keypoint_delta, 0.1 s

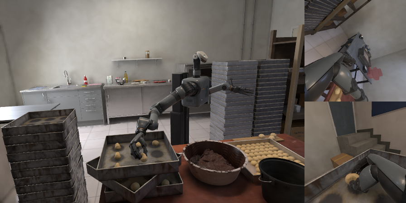R -75 517 910, 38 70 -60, -79 -9 -61, 20, tips 17 28 124, 25 63 125, 6 65 125, -13 41 65. L 908 336 1727, 43 -2 -90, -84 -37 -40, 96, tips 17 13 122, 29 -106 123, 6 -107 125, -18 -107 121. Base. Camera 722, -1 23 97, 100 4 0

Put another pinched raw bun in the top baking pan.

R485526495493500495499501502t500502500i500499500m500498499r500500500 L500500500 B500500500
